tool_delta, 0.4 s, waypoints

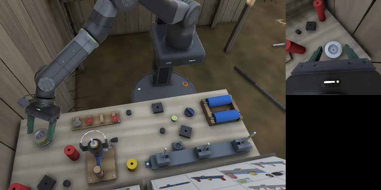R -378 697 286, -23 72 -65, -94 0 33, 76. Camera 750, 1 83 55, 100 -1 0

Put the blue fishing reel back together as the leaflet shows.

R500500500500501500473
